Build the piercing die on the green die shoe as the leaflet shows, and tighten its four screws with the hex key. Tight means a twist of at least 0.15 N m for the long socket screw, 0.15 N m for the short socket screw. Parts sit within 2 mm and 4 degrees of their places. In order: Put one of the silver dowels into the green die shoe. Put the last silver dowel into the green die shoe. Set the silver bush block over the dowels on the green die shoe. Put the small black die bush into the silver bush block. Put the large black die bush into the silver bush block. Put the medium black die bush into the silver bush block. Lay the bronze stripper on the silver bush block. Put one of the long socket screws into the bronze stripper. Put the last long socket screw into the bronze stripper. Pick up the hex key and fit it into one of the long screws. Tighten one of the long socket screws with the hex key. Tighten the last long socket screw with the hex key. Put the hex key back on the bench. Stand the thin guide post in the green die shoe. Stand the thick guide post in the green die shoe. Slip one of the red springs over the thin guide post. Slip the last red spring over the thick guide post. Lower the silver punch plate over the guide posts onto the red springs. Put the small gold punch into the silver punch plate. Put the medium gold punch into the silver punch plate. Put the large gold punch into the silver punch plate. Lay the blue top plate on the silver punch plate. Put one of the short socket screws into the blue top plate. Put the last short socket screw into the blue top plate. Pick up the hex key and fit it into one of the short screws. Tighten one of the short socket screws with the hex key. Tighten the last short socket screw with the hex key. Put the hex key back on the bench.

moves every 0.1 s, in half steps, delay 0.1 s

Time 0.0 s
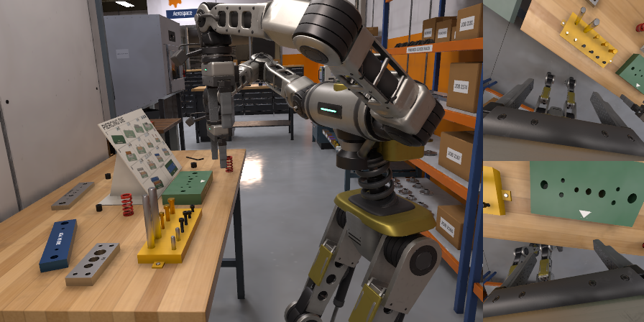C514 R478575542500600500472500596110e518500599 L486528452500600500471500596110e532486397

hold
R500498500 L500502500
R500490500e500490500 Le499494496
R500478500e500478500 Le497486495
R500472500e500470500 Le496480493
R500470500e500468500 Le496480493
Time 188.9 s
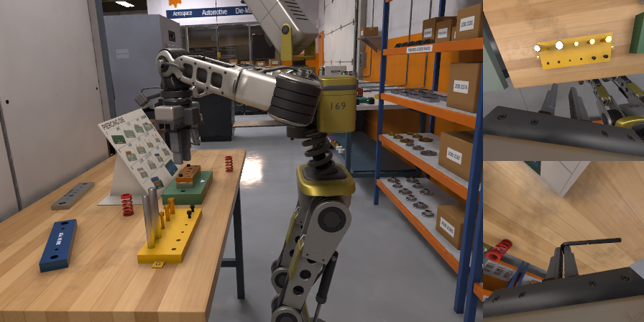C514 R448579647521597515428505569005e502508659 L463550454500600500541500591023e522513416

R501522578530504477500
R499540572528504479500
R499562551521502485500
R501576531512502491500
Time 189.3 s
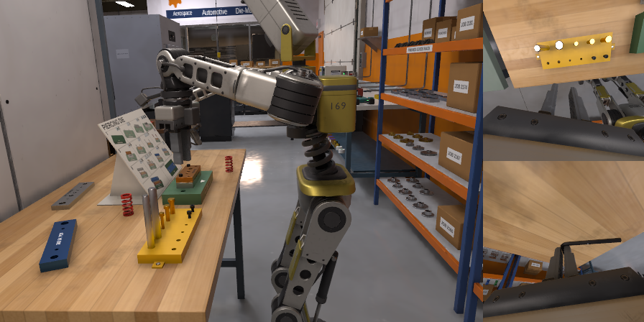C514 R448585663537587533431502572005e494514653 L463550454500600500541500591023e522513416

R501570512505500497500
R498550502e489520486
R500526500
R500508500500500502500
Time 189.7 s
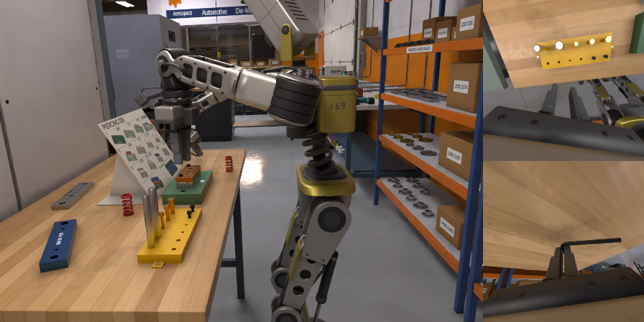C514 R448598666539584537431501572005e491519649 L463550454500600500541500591023e522514416

hold
hold
R502504498500502498500
R505510495498504498500
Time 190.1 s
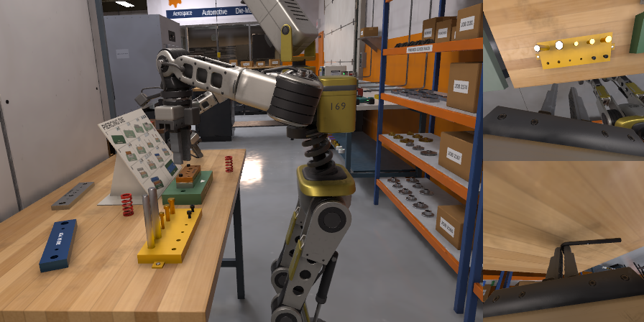C514 R448598666539585537431500572005e491520649 L463550454500600500541500591023e522513416

R507512492498506498500
R505510495498506498500
R502506498
hold
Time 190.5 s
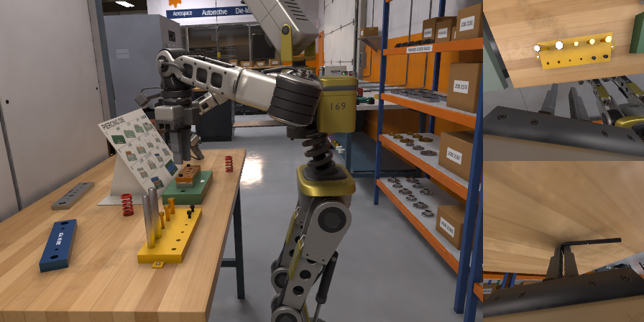C514 R449601664542585534434503575005e490521649 L463550454500600500541500591023e522514416

hold
R500500500500500500513 L484508491500498500511
R502496500 L467516483500496500500
R502478498 L451522474500494500500
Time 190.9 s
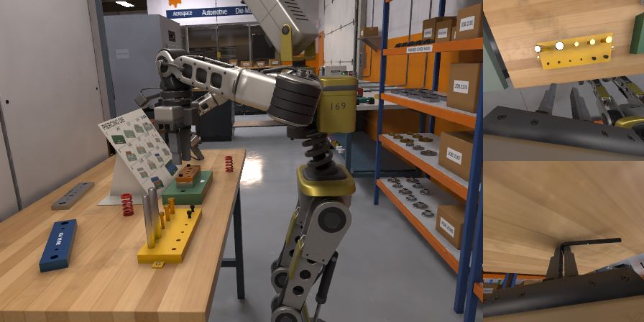C514 R449601664542585534434503575018e490521649 L461551452500600500540500591034e520513416

R505456497498502502500 L442526468500492500500
R518436488494508511500 L439530466500492500500
R534424478492514518500 L442528470498492500500
R545420472489520523500 L454520475498494500500
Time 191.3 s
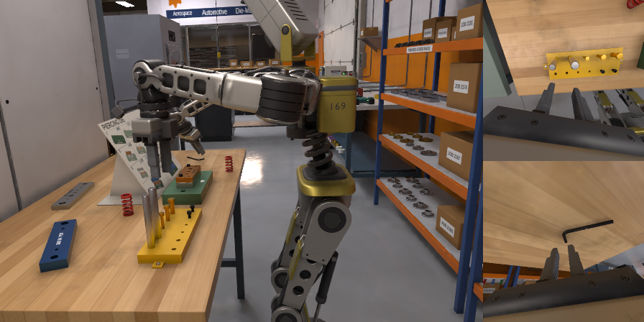C514 R452590662538588530437501577018e499513657 L448557446501600500535499594034e513513418

R552422468487524523500e593460557 L467514483500496502500
R554422466487524525500 L483508489500498502500
R555420463485524526500
R556420465485526526500 L500500500
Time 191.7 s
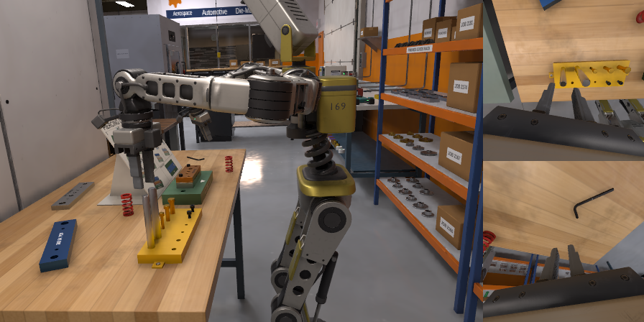C514 R463573655524596517450497587018e520507669 L442559443500600500533500594034e510513419

R552420466485526526500
R548424469487522523500
R545432472488520521500
R534448478491516516500
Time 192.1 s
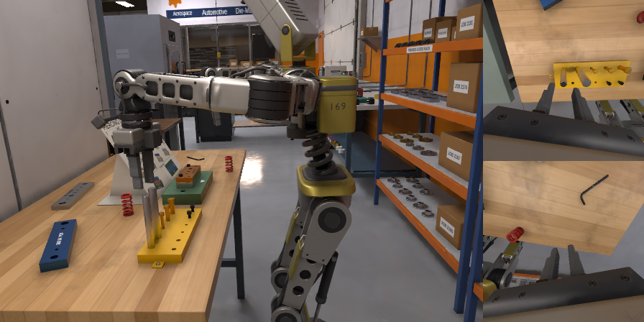C514 R474556648507600505466498594018e538511673 L443559443500600500533500594034e510513419

R525464484492512510500
R512480491
R503494497498502500500
hold
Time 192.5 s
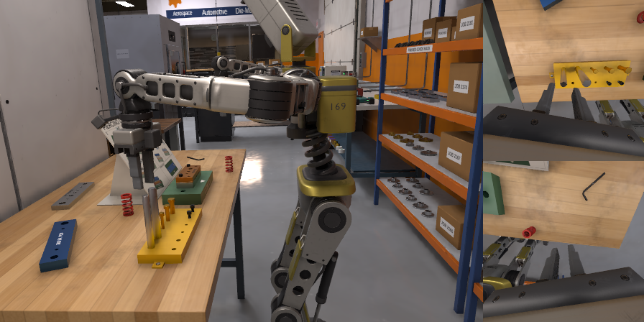C514 R478550646500600500473500596018e542512674 L443559443500600500533500594034e510513419

hold
L500514500
L500532500
L500542500
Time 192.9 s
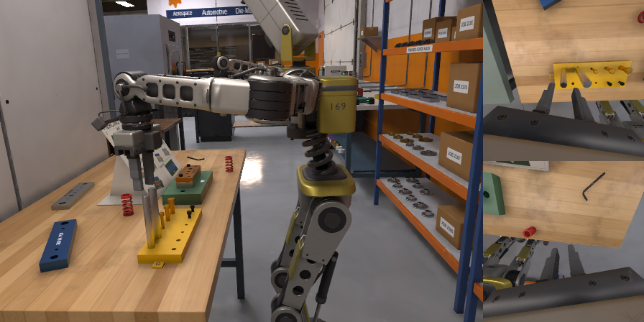C514 R478550646500600500473500596018e542512674 L443563443500600500533500594034e510513419

L500542500
L498542500
L498542500
L500538500
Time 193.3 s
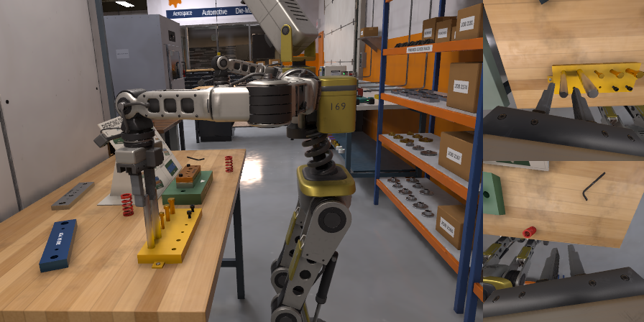C514 R478550646500600500473500596018e542512674 L442572443500600500533500594034e510515419

L500530500
L500518500
hold
hold
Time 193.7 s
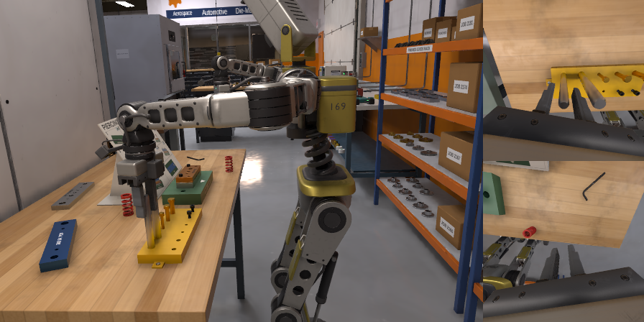C514 R478550646500600500473500596018e542512674 L442576443500600500533500594034e510516419

L500500500500500500466
hold
hold
hold
hold
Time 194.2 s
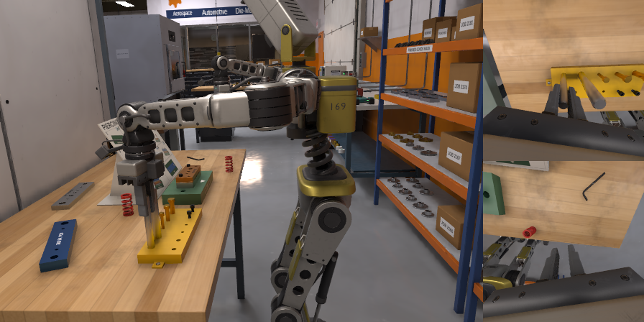C514 R478550646500600500473500596018e542512674 L442576443500600500533500594015e510516419

hold
L500478500e502490502
L500456500e502486500
L500434502e502486500
L500420502e498482502
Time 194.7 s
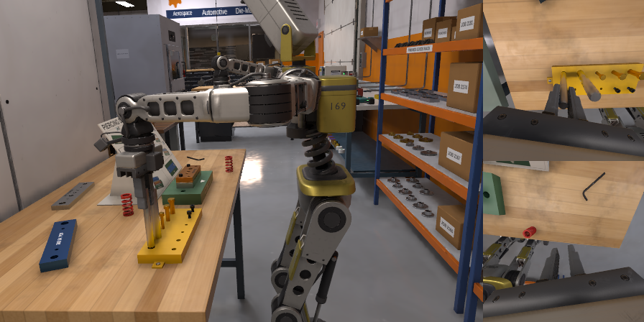C514 R478550646500600500473500596018e542512674 L442568443500600500533500594015e510514419

L500404500
L500392500
L500388502
L500392508
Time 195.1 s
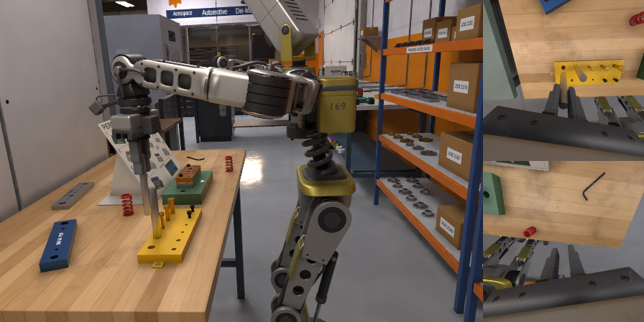C514 R478550646500600500473500596018e542512674 L442546443500600500533500594015e509509420

R500500500 L502412536
L503440569
L506482591
L506518601e469488519
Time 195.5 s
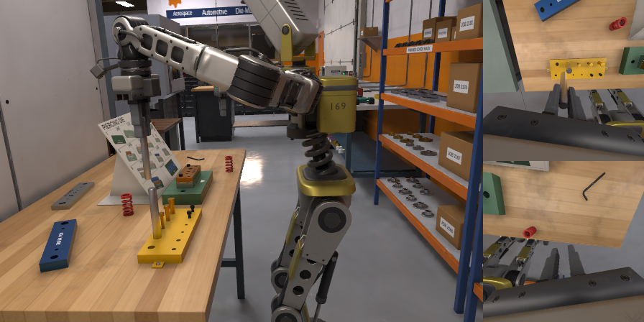C514 R478550646500600500473500596018e542512674 L443533456500600500533500594015e502504424

L507536605e469492519
L507540605e462494525
L509540605e457496530
L509540605e451496537
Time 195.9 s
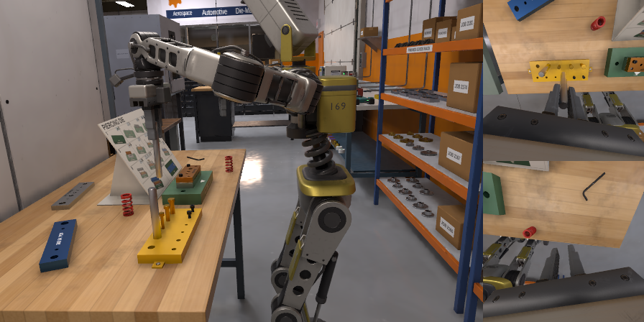C514 R478550646500600500473500596018e542512674 L445541478500600499533500594015e494503429

L507538605e448496542
L507538605500500500500e445498549
L507540605e443498558
L507538605e444500563
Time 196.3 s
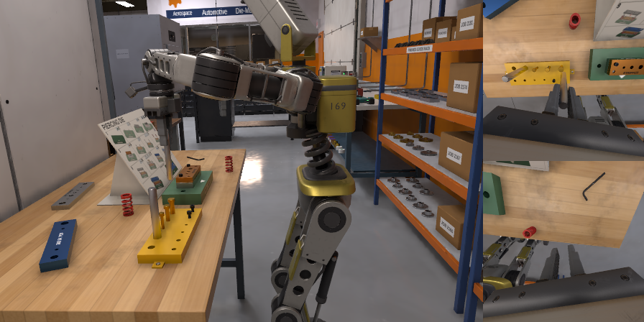C514 R478550646500600500473500596018e542512674 L446550501500600499533501594015e483502440

L507538605e446504569
L506538603e449504575
L507538595e455506575
L506540581e465510565
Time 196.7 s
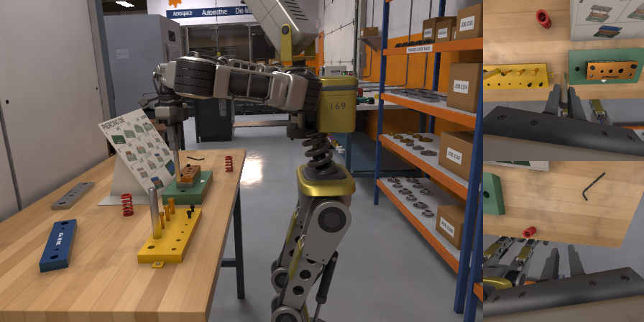C514 R478550646500600500473500596018e542512674 L448558523500600499533501594015e472503455

L503542551
L501538522
L501522504
L500506500
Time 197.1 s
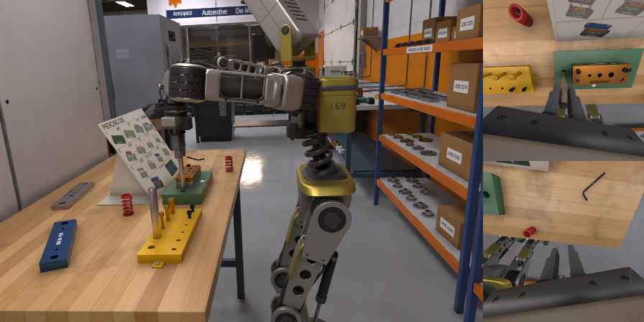C514 R478550646500600500473500596018e542512674 L448566530500600499533501594015e468506461

hold
hold
L500506500
L500514500
L500518500
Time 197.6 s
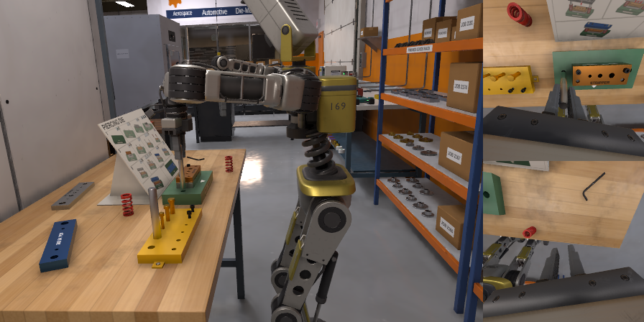C514 R478550646500600500473500596018e542512674 L448567530500600500533500594015e468507461

L500518500
L500522500
L500526500
L500524500
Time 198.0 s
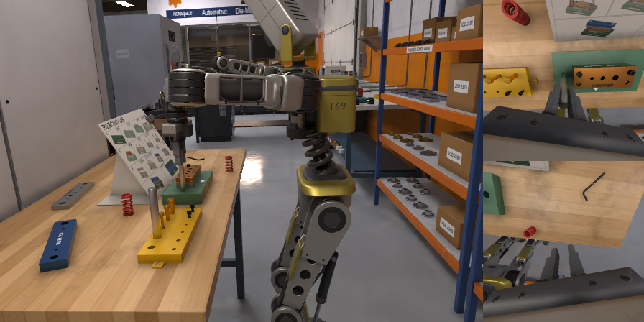C514 R478550646500600500473500596018e542512674 L448572530500600499533501594015e468510462

L500520500
L502512500
hold
hold
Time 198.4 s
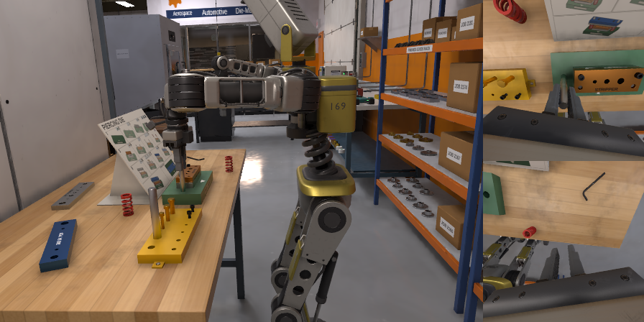C514 R478550646500600500473500596018e542512674 L448576530500600499533501594015e468511462

hold
L500502500500500498511
hold
hold
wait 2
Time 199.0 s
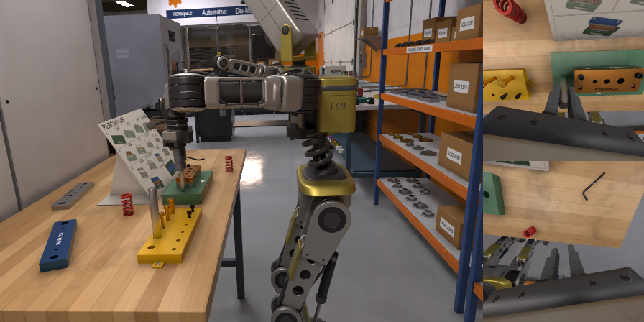C514 R478550646500600500473500596018e542512674 L448576530500600499533501594015e468511462

hold
hold
hold
L500490500
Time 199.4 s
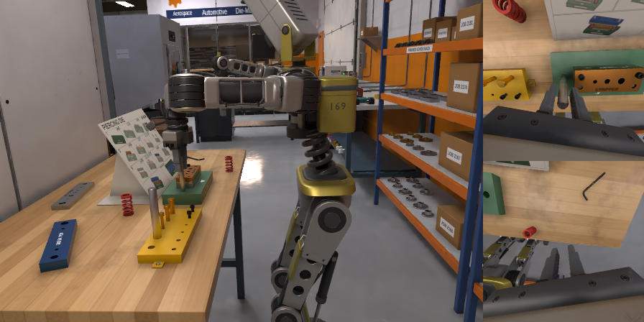C514 R478550646500600500473500596018e542512674 L448576530500600499533501594026e468512462

L500470500
L500454500
L500450500
L499446494e507472492
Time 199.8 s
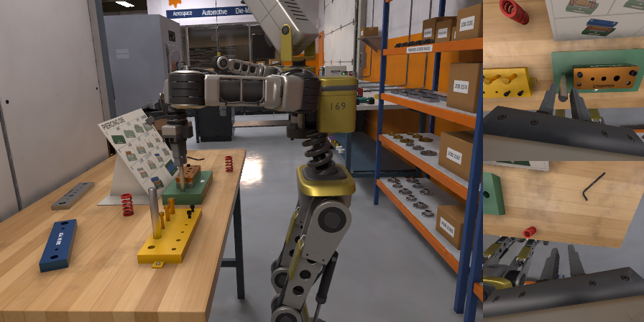C514 R478550646500600500473500596018e542512674 L448569530500600499533500594026e468508461

L499444484e511468485
L497456460500500500512e519480465
L496478425e533494435
L493494401e544502421
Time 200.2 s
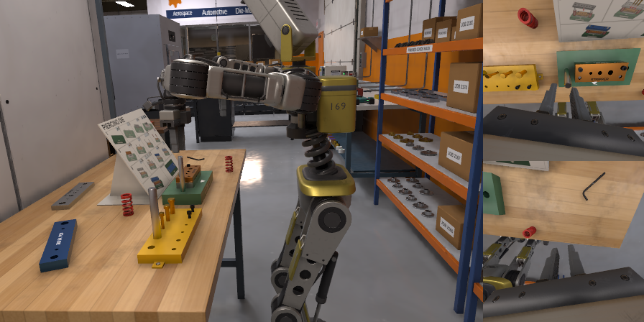C514 R478550646500600500473500596018e542512674 L448559524500600500533500594038e473504454

L493500393
L493502393
L493502393
L495502393
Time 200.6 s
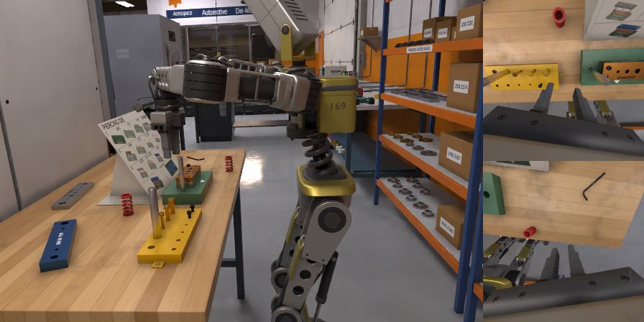C514 R478550646500600500473500596018e542512674 L446559501500600500533500594038e484506437

L492502391
L492500391
L493500393e558504458
L494502399
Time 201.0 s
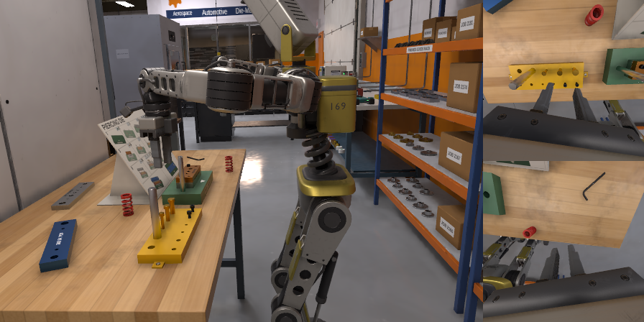C514 R478550646500600500473500596018e542512674 L445559477500600500533500594038e497509426

L493500405
L494500419
L495500440
L498502464
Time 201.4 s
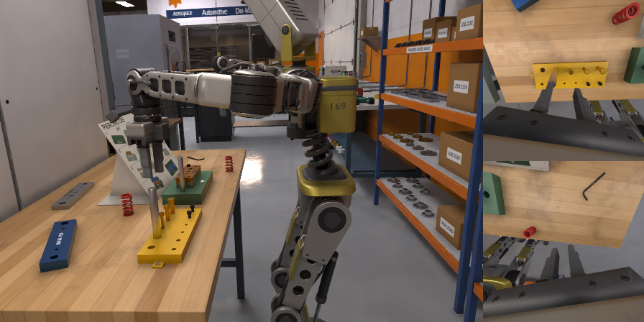C514 R478550646500600500473500596018e542512674 L443559458500600500533500594038e505511421

hold
L500500498
hold
hold
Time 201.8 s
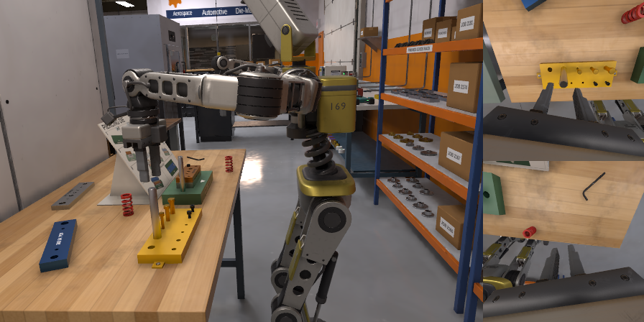C514 R478550646500600500473500596018e542512674 L443559455500600500533500594038e506511421

L500516500
L500532500
L500540500
L500542500
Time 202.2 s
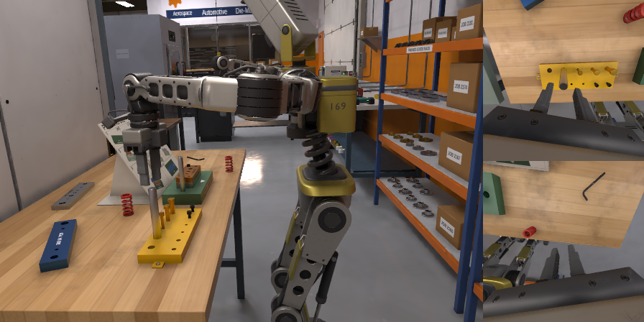C514 R478550646500600500473500596018e542512674 L443564455500600499533501594038e506513421

L500544500
L500542500
L500538500
L500532500
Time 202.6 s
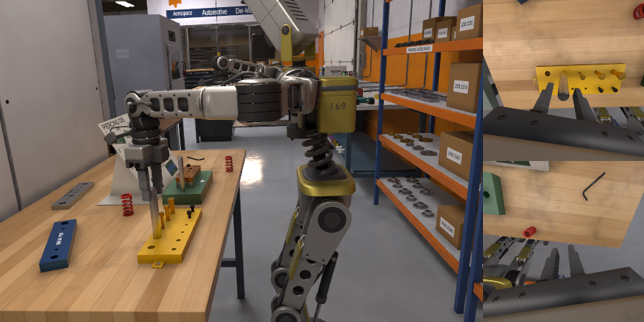C514 R478550646500600500473500596018e542512674 L443573455500600499533500594038e506515421

L500518500
hold
hold
L500498500502500500462
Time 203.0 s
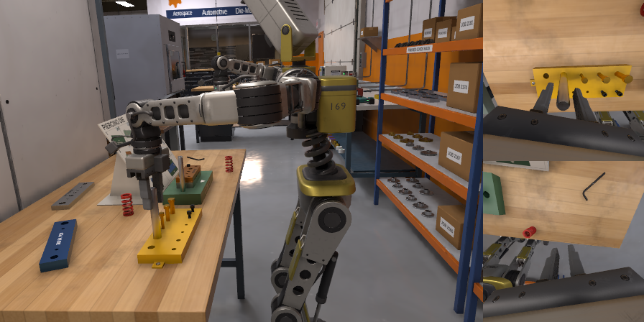C514 R478550646500600500473500596018e542512674 L443576455500600499533501594038e506515421

hold
hold
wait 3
L500484500
L500468500
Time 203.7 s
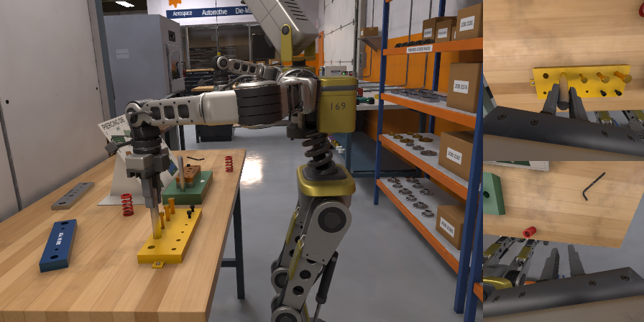C514 R478550646500600500473500596018e542512674 L443576455501600500533500594020e506515421

L500452500
L500444500
L500436500e498480502
L500438500
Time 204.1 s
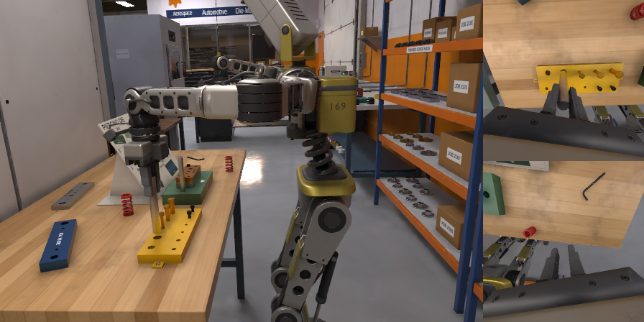C514 R478550646500600500473500596018e542512674 L443566455501600500533500594020e506512421

L500448502
L500462502
L498478500
hold
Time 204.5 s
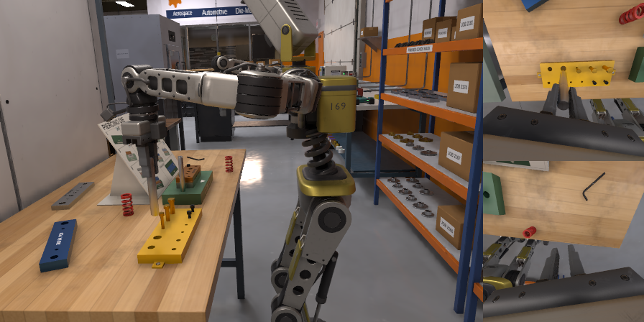C514 R478550646500600500473500596018e542512674 L443556455501600500533500594020e506510421

L500498500
hold
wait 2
B505500500
B517500500
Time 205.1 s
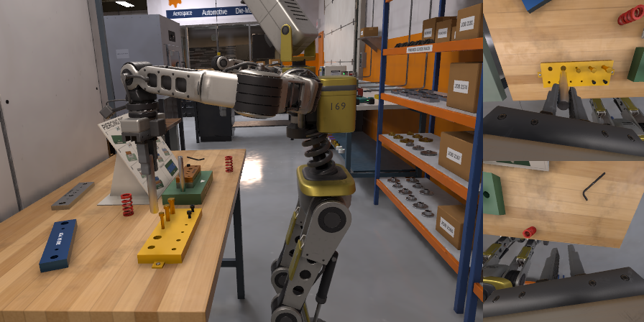C514 R478550646500600500473500596018e542512674 L443556455500600500533500594020e505510421

B531500500
B538500500
B534500500
B519500500
